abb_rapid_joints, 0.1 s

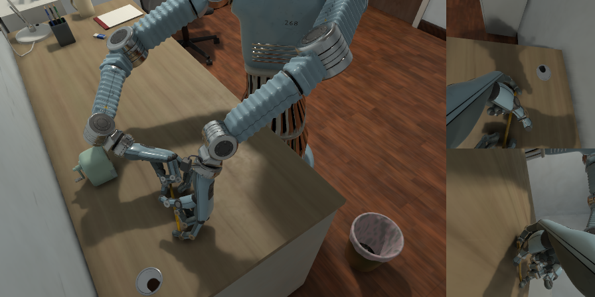R joints 50 61 -43 67 -52 70 38, 591 -224 773, 64 21 -74, -43 89 -12, 28, tips 16 67 127, 25 111 128, 7 111 127, -9 63 71, -20 61 62. L joints 103 13 -109 52 -79 32 -39, 687 -189 800, 8 -92 -37, -49 -36 79, 47, tips 16 -40 127, 17 -137 128, 7 -69 82, -9 -63 72, -20 -61 63. Torso joints 294. Camera 1003 56 1487, -62 -18 -77, -21 98 -6
T_ROB_R: MoveAbsJ [50.3,61.2,-42.8,66.8,-51.6,69.6,38.3], vmax, fine, tool0;
T_ROB_R: g_MoveTo 28.0;
T_ROB_R: Set_thumb [16.4,66.6,126.5];
T_ROB_R: Set_index [25.4,111.1,127.6];
T_ROB_R: Set_middle [7.1,111.1,127.4];
T_ROB_R: Set_ring [-9.2,62.9,71.5];
T_ROB_R: Set_little [-20.4,60.6,62.4];
T_ROB_L: MoveAbsJ [103.3,13.3,-108.8,52.3,-78.7,32.0,-38.9], vmax, fine, tool0;
T_ROB_L: g_MoveTo 46.6;
T_ROB_L: Set_thumb [16.0,-39.8,127.3];
T_ROB_L: Set_index [16.6,-136.8,127.8];
T_ROB_L: Set_middle [7.2,-69.1,82.0];
T_ROB_L: Set_ring [-9.3,-62.6,72.1];
T_ROB_L: Set_little [-20.1,-61.0,62.9];
Set_torso [293.8];

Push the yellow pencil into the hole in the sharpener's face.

T_ROB_R: MoveAbsJ [50.3,61.2,-42.8,66.7,-51.6,69.6,38.3], vmax, fine, tool0;
T_ROB_R: g_MoveTo 28.3;
T_ROB_R: Set_thumb [16.2,66.4,126.8];
T_ROB_R: Set_index [26.2,110.7,127.5];
T_ROB_R: Set_middle [7.1,111.3,127.5];
T_ROB_R: Set_ring [-9.4,63.0,71.2];
T_ROB_R: Set_little [-19.6,60.6,61.7];
T_ROB_L: MoveAbsJ [103.2,13.2,-108.8,52.3,-78.7,32.0,-39.0], vmax, fine, tool0;
T_ROB_L: g_MoveTo 47.2;
T_ROB_L: Set_thumb [15.7,-40.1,127.0];
T_ROB_L: Set_index [16.3,-137.6,127.6];
T_ROB_L: Set_middle [7.2,-69.1,82.1];
T_ROB_L: Set_ring [-9.4,-62.6,71.4];
T_ROB_L: Set_little [-19.4,-61.2,62.9];
